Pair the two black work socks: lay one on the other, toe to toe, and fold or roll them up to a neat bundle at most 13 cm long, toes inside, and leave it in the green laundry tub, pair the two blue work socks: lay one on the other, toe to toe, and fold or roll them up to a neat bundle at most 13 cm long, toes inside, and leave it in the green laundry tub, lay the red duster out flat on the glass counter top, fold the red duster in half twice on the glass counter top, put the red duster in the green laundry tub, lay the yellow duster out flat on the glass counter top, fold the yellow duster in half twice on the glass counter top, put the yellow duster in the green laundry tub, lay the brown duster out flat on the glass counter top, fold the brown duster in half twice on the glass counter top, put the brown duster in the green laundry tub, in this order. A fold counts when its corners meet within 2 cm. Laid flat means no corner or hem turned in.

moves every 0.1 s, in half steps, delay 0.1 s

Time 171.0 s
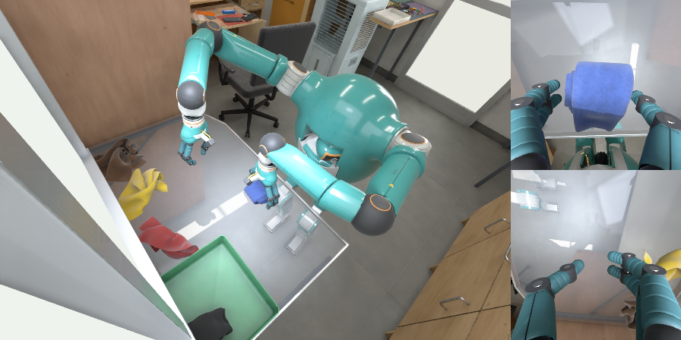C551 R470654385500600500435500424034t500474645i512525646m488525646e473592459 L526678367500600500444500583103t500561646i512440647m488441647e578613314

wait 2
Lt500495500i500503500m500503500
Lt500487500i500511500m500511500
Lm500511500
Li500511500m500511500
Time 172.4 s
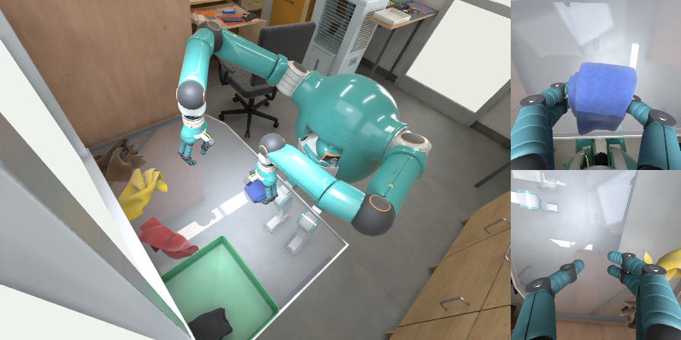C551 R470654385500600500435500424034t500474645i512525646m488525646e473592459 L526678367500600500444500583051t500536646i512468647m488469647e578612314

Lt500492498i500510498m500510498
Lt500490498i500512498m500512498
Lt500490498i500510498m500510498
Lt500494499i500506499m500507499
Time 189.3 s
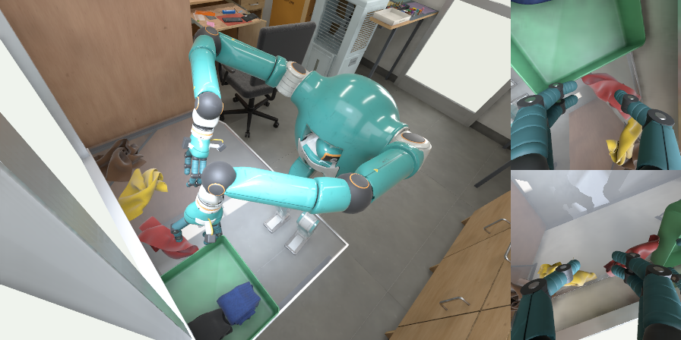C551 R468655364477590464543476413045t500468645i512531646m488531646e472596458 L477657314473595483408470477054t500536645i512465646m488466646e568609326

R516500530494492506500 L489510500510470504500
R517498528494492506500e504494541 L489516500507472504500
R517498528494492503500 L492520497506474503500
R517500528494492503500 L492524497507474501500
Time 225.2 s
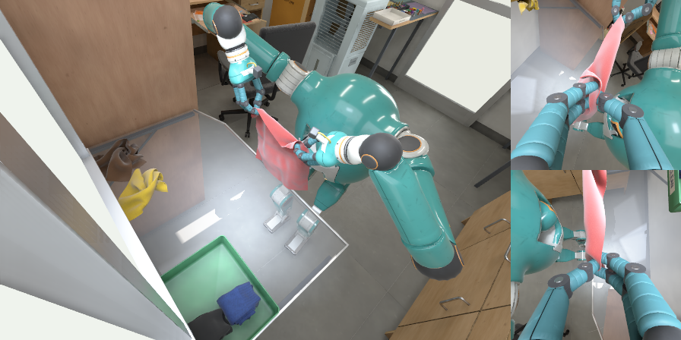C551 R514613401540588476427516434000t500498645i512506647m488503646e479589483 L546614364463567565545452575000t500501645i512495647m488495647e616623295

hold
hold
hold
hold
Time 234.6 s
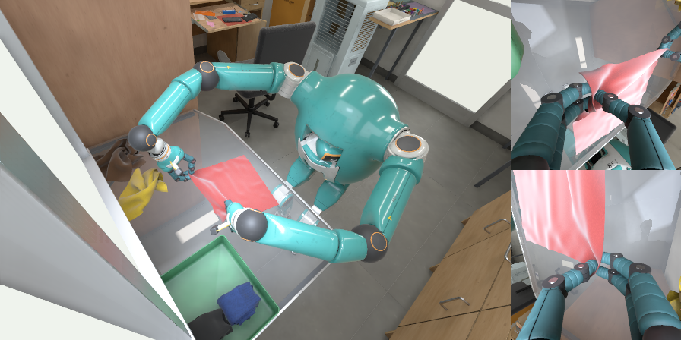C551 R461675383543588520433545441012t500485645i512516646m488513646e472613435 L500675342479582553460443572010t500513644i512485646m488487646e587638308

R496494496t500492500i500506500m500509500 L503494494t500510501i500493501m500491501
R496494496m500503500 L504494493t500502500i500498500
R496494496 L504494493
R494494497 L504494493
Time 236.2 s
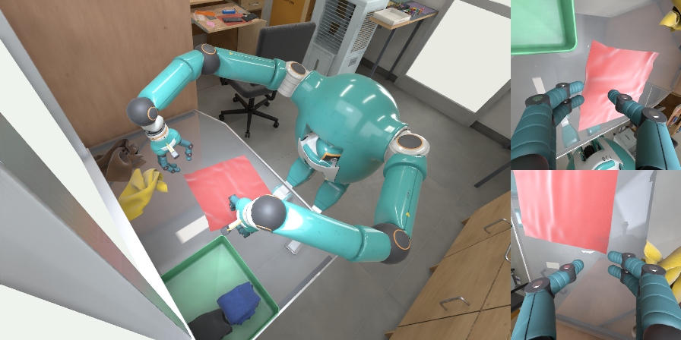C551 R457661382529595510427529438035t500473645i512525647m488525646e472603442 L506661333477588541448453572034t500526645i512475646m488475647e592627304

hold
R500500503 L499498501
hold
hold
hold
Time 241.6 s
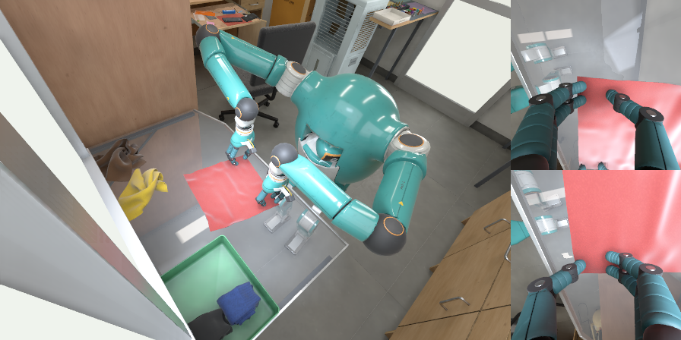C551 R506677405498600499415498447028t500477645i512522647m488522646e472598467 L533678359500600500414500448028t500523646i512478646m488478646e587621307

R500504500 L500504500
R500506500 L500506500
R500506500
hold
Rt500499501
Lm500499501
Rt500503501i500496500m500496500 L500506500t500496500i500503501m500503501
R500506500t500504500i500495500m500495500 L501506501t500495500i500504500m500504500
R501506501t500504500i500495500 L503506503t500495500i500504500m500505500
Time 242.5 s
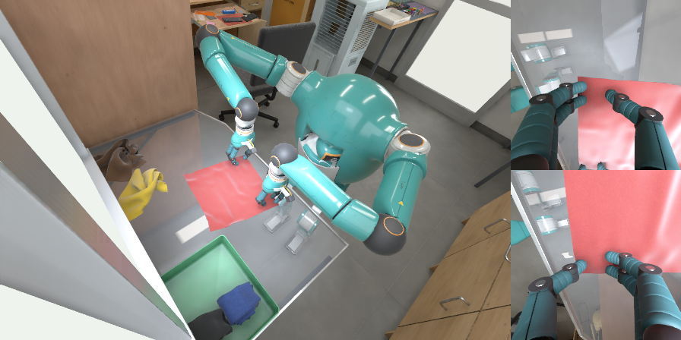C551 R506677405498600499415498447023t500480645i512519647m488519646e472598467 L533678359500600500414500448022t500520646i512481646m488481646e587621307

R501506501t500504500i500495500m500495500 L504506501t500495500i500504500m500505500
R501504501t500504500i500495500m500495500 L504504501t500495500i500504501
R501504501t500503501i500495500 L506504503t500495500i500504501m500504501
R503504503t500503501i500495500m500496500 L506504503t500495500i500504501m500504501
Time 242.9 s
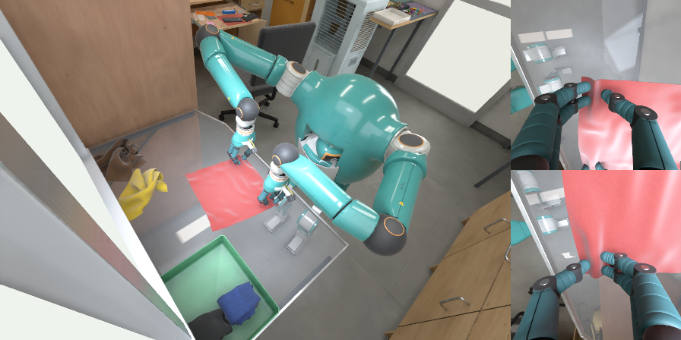C551 R507678405498600499415498447013t500484645i512514646m488515646e472598467 L534678360500600500414500448013t500515646i512485646m488486646e587621307

Rt500503500i500495500m500496500 L506504503t500495500i500504500m500504500
R501504501t500504500i500495500m500495500 L504504501t500495500i500504500m500505500
R503504503t500504500i500495500m500495500 L504504501t500495500i500504500m500504500
Ri500494500m500494500 L506504503t500495500i500504501m500504501
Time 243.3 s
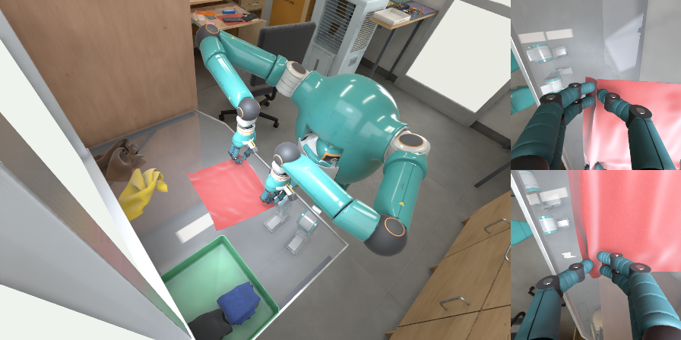C551 R507677405498600499415498447007t500487645i512509647m488513647e472598467 L535678360500600500414500448001t500509646i512491646m488492646e588621306

R503504503t500499500i500494499m500499499 L506504503t500495500i500504501m500504501
R504504504i500493499 L506504503t500496499i500505500m500505500
Rt500502499i500497499m500497499 Lt500498499i500506500m500507500
R501504501t500511496i500492496m500490497 Lt500495498i500502499m500503499
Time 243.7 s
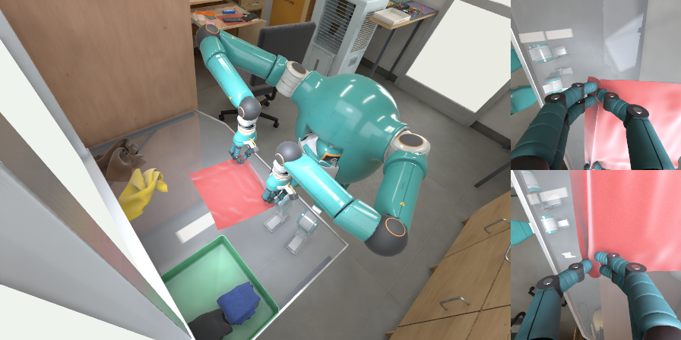C551 R508677406498600499415498447007t500486646i512506647m488513647e472598467 L536678361499600500414500448000t500509647i512494647m488495648e588621306

Rt500520492i500486493m500484494 Lt500486494i500508496m500509496
R500504500t500525487i500482490m500480491 Lt500477488i500515492m500515492
Lt500472484i500519490m500520489
Rt500521488 Li500519490m500519489
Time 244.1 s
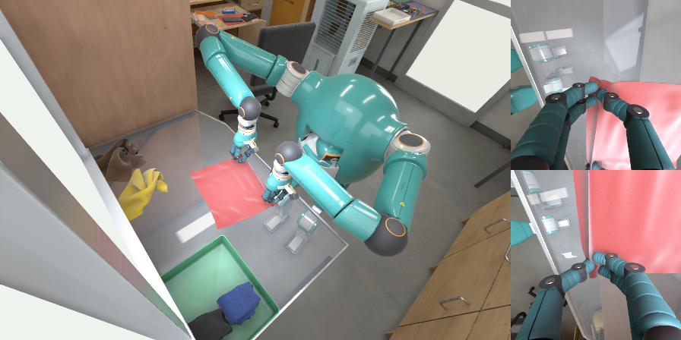C551 R508677406498600499415498447000t500490645i512503646m488510647e472598467 L536678361499600501414500448000t500509647i512495647m488496647e588621306

L501504499499500499500
hold
hold
R497492503503500497500 L501494496
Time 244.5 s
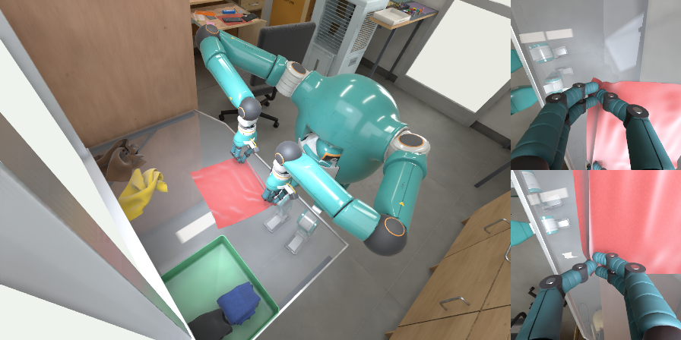C551 R508677406498600499415498447000t500492644i512503646m488505645e472598467 L536678361499600500414500449000t500508646i512495647m488496647e587621306

R496482501503500494500 L501484496
R494476500503500494500t500518490 L499476496
R494476500504500496500 L499474496
R496476499504500496500 L499474496
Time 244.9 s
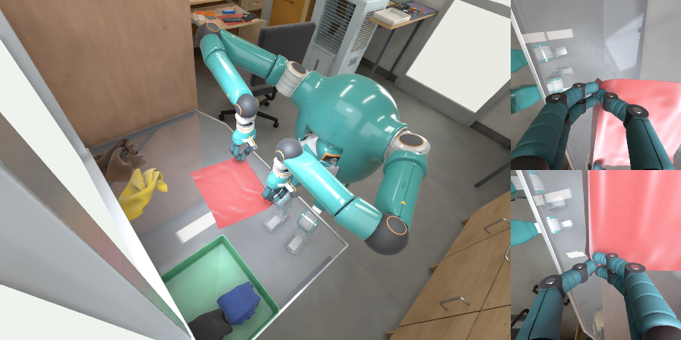C551 R508674405501600501415502447000t500492644i512503646m488505645e472597468 L536674361500600500414500449000t500508646i512495647m488496647e587619306

R497478500503500494500 L499478496
R497484500 L499486496
hold
L501498496
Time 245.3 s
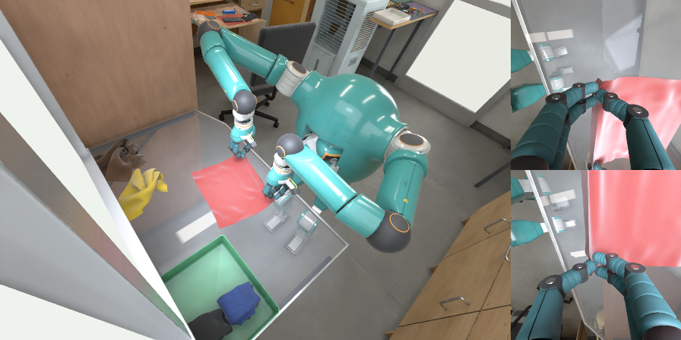C551 R507670405504600502415505448000t500492644i512503646m488505645e473596469 L535670361500600500414500449000t500508646i512495647m488496647e587617307

hold
hold
R496492499501500499500 L494490497501500499500
R491484494503500497500 L489482497
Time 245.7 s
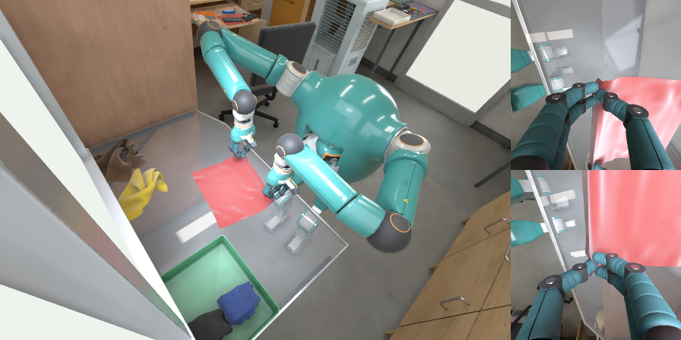C551 R507669405505600502415505448000t500492644i512503646m488505645e473596469 L535670361500600501414501449000t500508646i512495647m488496647e587617307

R487478493504500496500 L484478493503500497500
R486478492504500496500 L484478490504500499500
R482478490503500494500 L482476487506500497500
R479478490503500494500 L479478487506500497500
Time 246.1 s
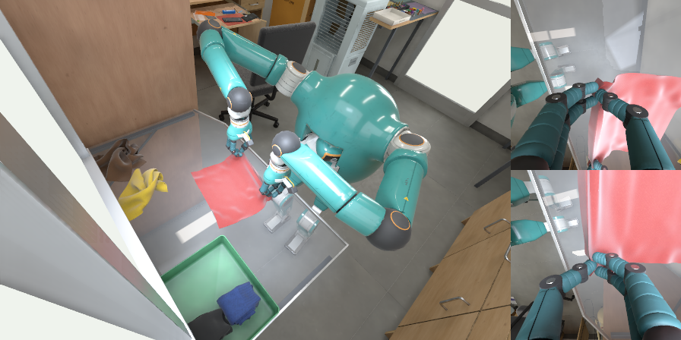C551 R505665403508600505415509448000t500492644i512503646m488505645e473595469 L532666360501600504414503449000t500507646i512495647m488496647e587615307

R475480489504500493500 L476482487507500496500
R473484487506500491500e500496492 L473484485507500496500
R472488486506500491500e501492487 L472486483508500497500
R470490485506500491500e500496483 L469488483508500497500
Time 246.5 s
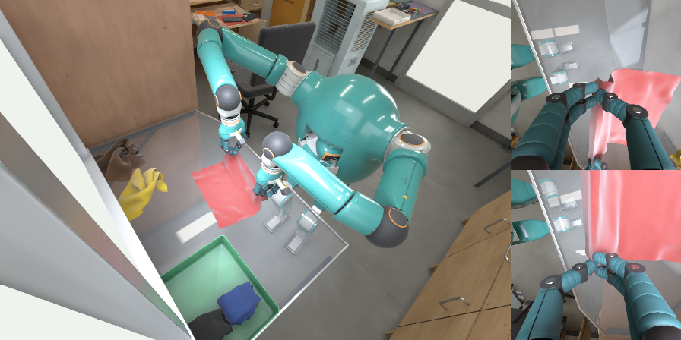C551 R500661401514599508416516448000t500492644i512503646m488505645e473595468 L527662357505599509414509449000t500507646i512495647m488496647e585614308

R469492483506500491500e496506484 L467492482510498496500
R467496485506500491500e496508482 L465494482510498496500
R466500483507502490500 L466498480510500496500
R466504483507502490500 L466502480510500496500
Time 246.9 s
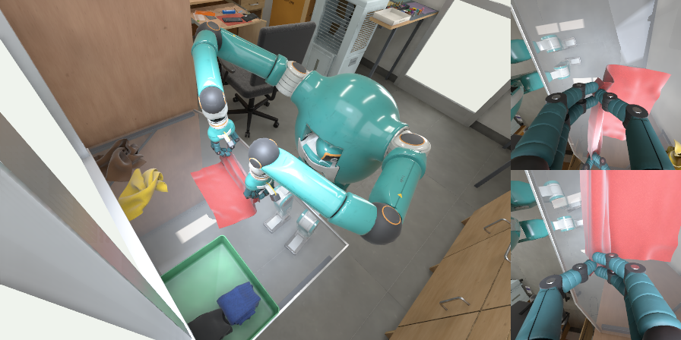C551 R493659397520597512417524449000t500492644i512503646m488505645e473595464 L520660353508598517415515450000t500507646i512495647m488497646e582615310

R466506483506500489500 L465508482510500496500
R465510482504500490500 L465510482510500496500
R466514483506500491500 L466514480508500494500
R467516485506500491500 L466516480510500496500
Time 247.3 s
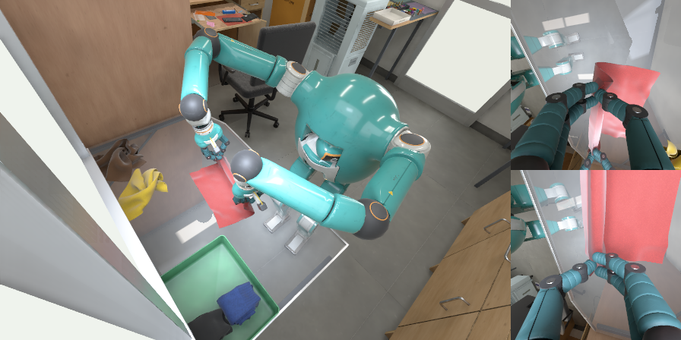C551 R485661393529594517419534451000t500492644i512503646m488505645e471598457 L512662349512596525416523452000t500507646i512495647m488497646e576618315

R467520485506500491500 L466520483508500497500
R470522485506500491500 L469522483508500497500
R472524486506500491500 L470524485507500496500
R472524486504500493500 L472526483507500496500
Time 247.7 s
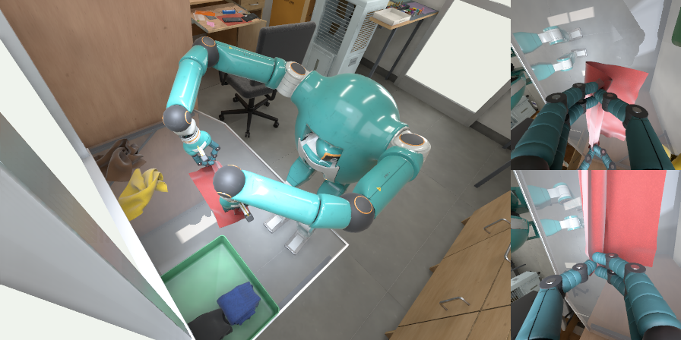C551 R479665390535591520422540453000t500492644i512503646m488505645e471602452 L506666346515594531416529453000t500507646i512495647m488497646e572620319

R476524487503500494500 L474524486
R480524489 L477522489
R483522492 L479520490500500500500
R483520492e501504484 L482520493
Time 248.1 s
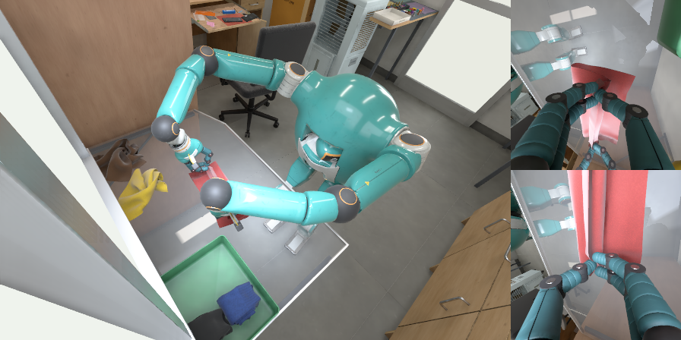C551 R474671387538590522423544454000t500492644i512503646m488505645e471607445 L500671343516593534417531454000t500507646i512495647m488497646e565622327

R484518493 L484518493
R489514494 L490514493m500518491
R494508497 L496508496
hold
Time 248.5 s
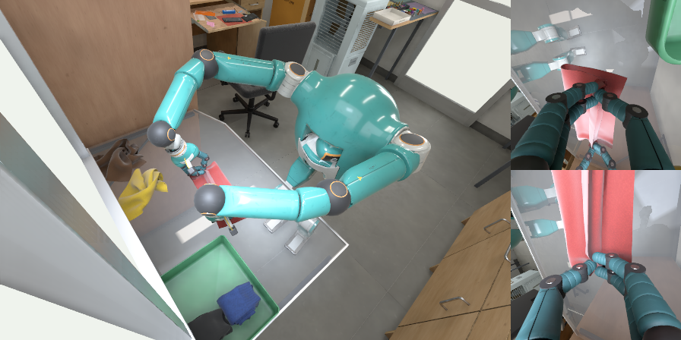C551 R471674386538590522423544454000t500492644i512503646m488505645e471608443 L498674341516593534417531454000t500507646i512495647m488497646e562623331

hold
hold
R507488504 L508486503
R514476506 L516470507
R518468507 L523464508
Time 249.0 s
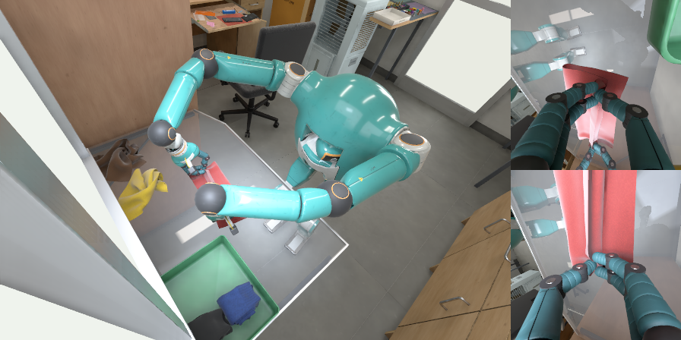C551 R472672386538590522423544454000t500492644i512503646m488505645e471607443 L499672342516593534417531454000t500507646i512495647m488497646e563623330

R520470508 L525468511
R520474511 L528472514
R521478513500498500500 L528472517500500497500
R524478515 L530474518
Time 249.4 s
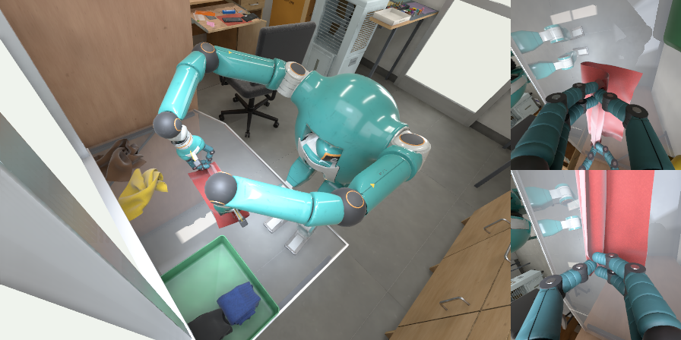C551 R477666388538590522423543453000t500492644i512503646m488505645e471604447 L504666345516593534417531454000t500507646i512495647m488497646e569620323

R526478517501496499500 L531476520500500497500
R526482517501496499500 L533482521499500496500
R524488515 L531488520
R523496517501498496500 L530498518503502494500
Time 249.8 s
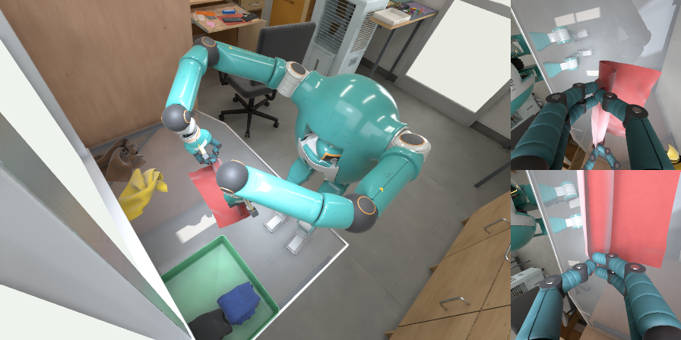C551 R483662392537590523424544452000t500492644i512503646m488505645e471601452 L512661350518593532417532454000t500507646i512495647m488497646e574618317

R521502515504498493500 L527506515507502493500
R517510511506500491500 L521514513507500493500
R513514507506500491500 L514518508507500493500
R503516503504500493500e500502489 L504518501507500496500
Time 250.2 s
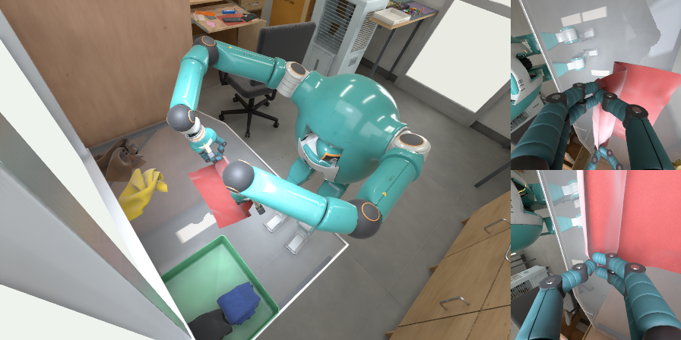C551 R486663395541587526427548453000t500492644i512503646m488505645e471602453 L516663352522591536419538455000t500507646i512495647m488497646e575620316

R493514496504500493500e500506483 L493518496506500497500
R486512492504500493500e499514479 L484516490506500497500
R482516490504500493500e499516473 L480516486507500499500
R479512487504500493500 L479512485507500499500
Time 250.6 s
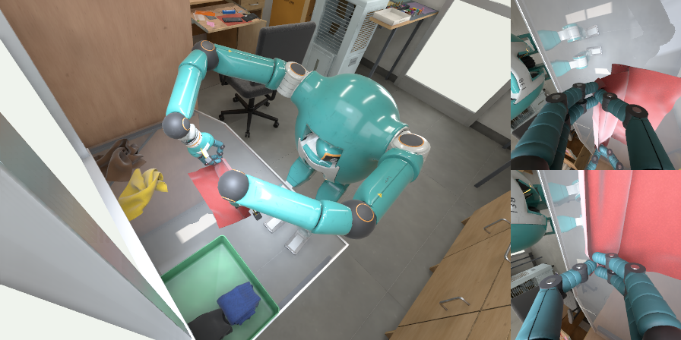C551 R484666393546584529430555454000t500492644i512503646m488505645e471604448 L514667351524588541420542458000t500507646i512495647m488497646e573624318

R482512487503500494500 L477514486506500497500
R482514487503500497500 L479514487503500500500
R480514489501500499500 L482514487501500501500
R482514487 L482514487501498501500
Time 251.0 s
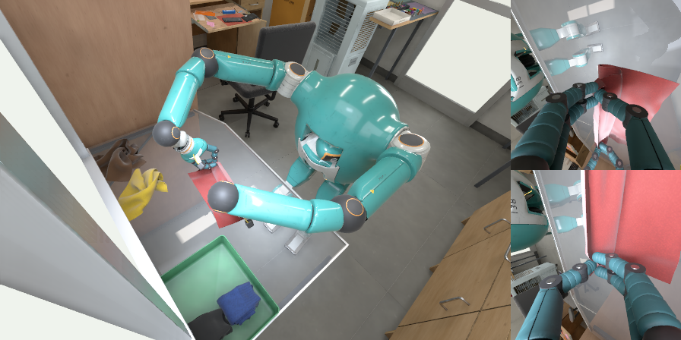C551 R481669391549582531431558456000t500492644i512503646m488505645e471607444 L510669349525586544420544459000t500507646i512495647m488497646e570625321

R482516487500500500500 L482514487501498501500
R480516489 L482514487503500503500
R482514490501500499500 L482514487
R483514489 L480514489501498501500
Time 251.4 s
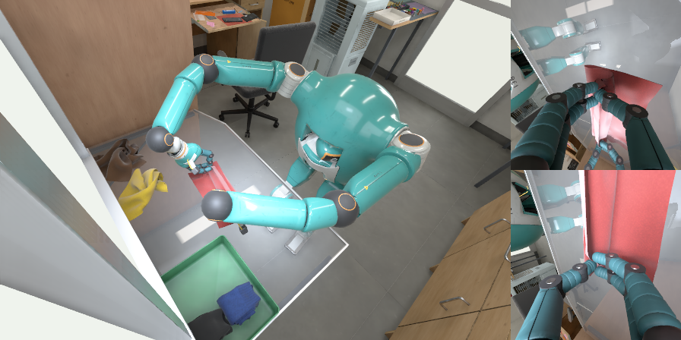C551 R476672388550581531432558456000t500492644i512503646m488505645e471610439 L505673345524586546420544460000t500507646i512495647m488497646e566626326

R483514489 L482514487
R490508493 L489510492500500503500
R497502497
L500500500500500500500
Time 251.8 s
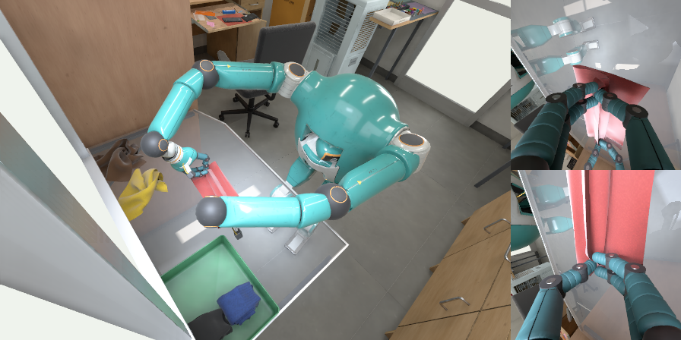C551 R474674387550581531432559456000t500492644i512503646m488505645e472612436 L503675344523586546419543460000t500507646i512495647m488497646e563626330

hold
L500500500
hold
R501496501 L503496500499500501500
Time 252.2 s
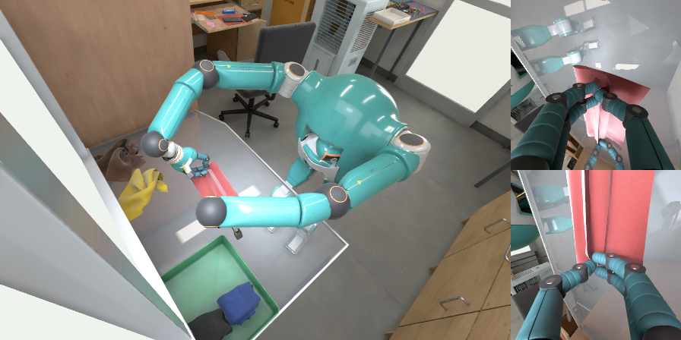C551 R474674387550581531432559456000t500492644i512503646m488505645e472612436 L503675344523586546420543459000t500507646i512495647m488497646e563626330

R510474507496500507500 L509474506492500503500
R521452513492500511500 L517452511486500503500
R530442518490500516500 L526440517483500506500
R534444523492500514500e502450552 L531444520484500507500
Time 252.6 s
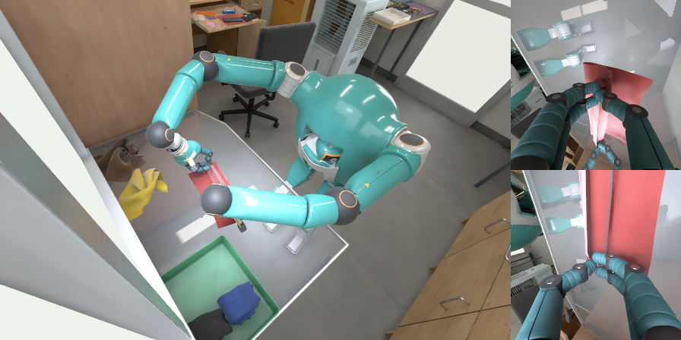C551 R477667388545585528429553454000t500492644i512503646m488505645e471608441 L505668345521589540419539457000t500507646i512495647m488497646e567623325

R535452524492500514500 L537454523487500507500
R538462524492500511500 L540462525487500507500
R541476527493500510500 L541476527489500506500
R543486528494500509500 L544486527492500503500
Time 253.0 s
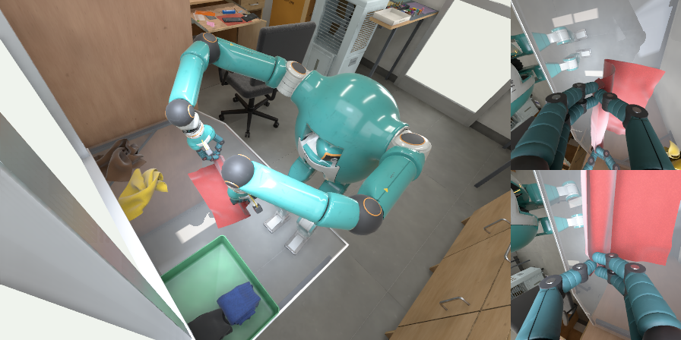C551 R486658394535591521423541451000t500492644i512503646m488505645e472598455 L514658351515595529416528453000t500507646i512495647m488497646e576616315

R540500528496500507500 L543500525494500503500
R537508525497500506500 L538510524494500503500
R531516520497500503500 L533518521496500501500
R524520515 L524524515
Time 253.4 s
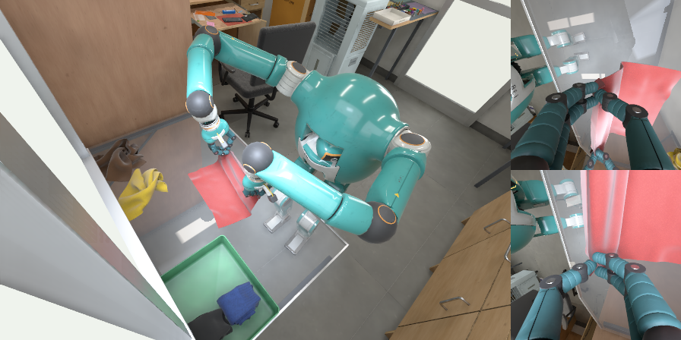C551 R493659399530593519421536450000t500492644i512503646m488505645e472597461 L521659356513596525416524451000t500507646i512495647m488497646e581616312

R514524511 L514526508
R504524504 L504524501
R490520496504500496500 L491518492506500497500
R479514487507500490500e497508475 L480514486511500494500
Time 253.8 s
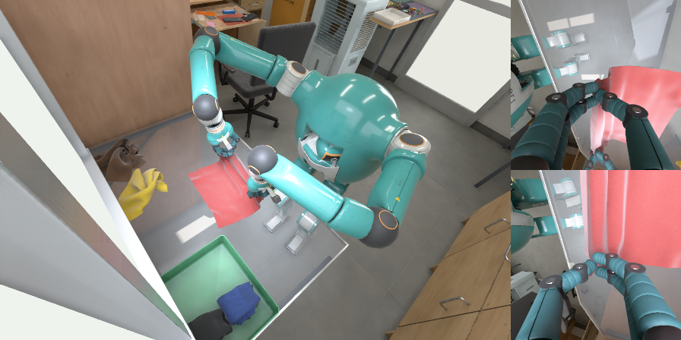C551 R496664401531593519422536450000t500492644i512503646m488505645e472598463 L524664358513596525416524451000t500507646i512495647m488497646e583619310

R469512480507500487500e497510466 L470510479513500493500
R463510477507500487500e497512463 L465510476511500494500
R463510477507500487500 L462510476511500494500
R465512476508500489500 L463512475513500493500
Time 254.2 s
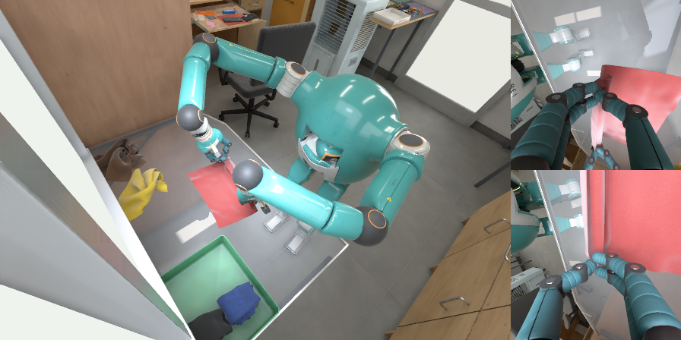C551 R489666396539589524425546452000t500492644i512503646m488505645e471601456 L517666353518593534417532454000t500507646i512495647m488497646e579622312

R466516477507498490500 L465514476511500494500
R469516480507498490500 L467516479511500494500
R473516485504500493500 L473514482507500496500
R477514486501500496500 L477514486504500499500
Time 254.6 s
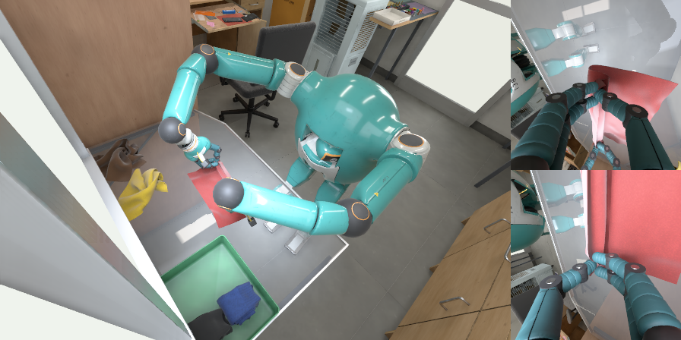C551 R482669392546584529430554454000t500492644i512503646m488505645e471605447 L510669349522588542419541458000t500507646i512495647m488497646e573624318

R482514487501500499500 L480514489501500499500
R482514487501500499500 L483514489501500499500
R483514489503500497500 L483512489501500499500
R484512490503500497500 L483514489503500500500
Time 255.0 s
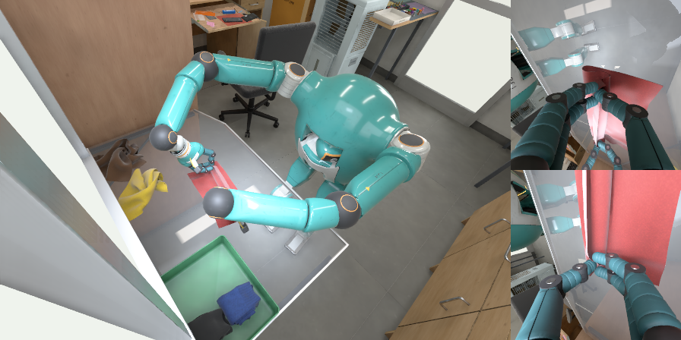C551 R478672389548582530431557455000t500492644i512503646m488505645e471609442 L506672346523587544420543459000t500507646i512495647m488497646e568625324

R484512490 L483514489503500500500
R484512490501500499500 L483512489501500499500
R490508493 L490506493501500499500
hold
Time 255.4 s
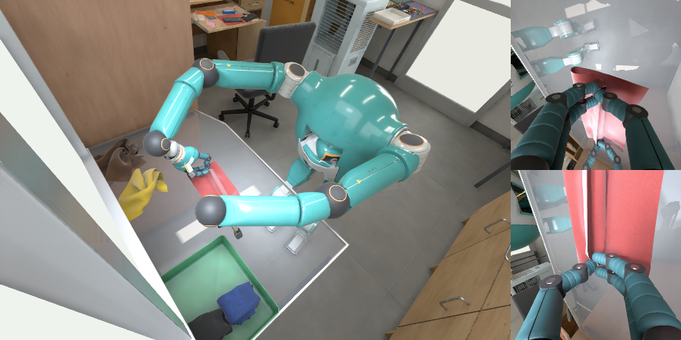C551 R475674387550581531432559456000t500492644i512503646m488505645e472612437 L503675344524586546420544459000t500507646i512495647m488497646e563626330

hold
hold
hold
hold
hold
